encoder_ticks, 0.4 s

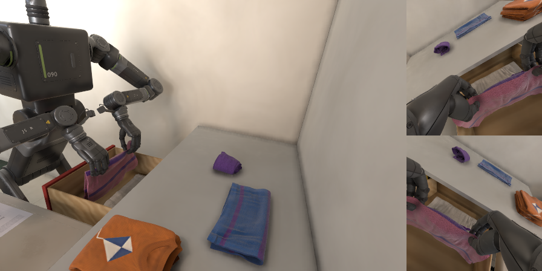R joints 33 41 -77 133 12 -83 82, 287 -72 828, -12 16 -98, 99 8 -11, 0, tips 17 42 123, 22 59 126, 4 56 125, -13 50 122, -27 52 109. L joints 39 44 -87 136 9 -87 98, 273 94 829, -9 -18 -98, -99 -9 10, 3, tips 16 -42 121, 20 -61 125, 4 -61 125, -12 -56 121, -27 -58 109. Torso joints 340. Base. Camera 875 -593 1304, -32 86 -40, 92 38 9
2426,2516,1178,3558,2189,1107,2982,0,17,42,123,22,59,126,4,56,125,-13,50,122,-27,52,109,2492,2553,1062,3600,2148,1059,3167,3,16,-42,121,20,-61,125,4,-61,125,-12,-56,121,-27,-58,109,340,0,0,2048

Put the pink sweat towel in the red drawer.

2411,2515,1169,3516,2168,1151,2974,0,18,59,115,20,44,121,4,49,122,-13,50,122,-27,52,109,2489,2549,1042,3554,2132,1098,3168,0,18,-55,116,21,-50,122,4,-56,123,-12,-56,121,-28,-58,109,339,0,0,2048
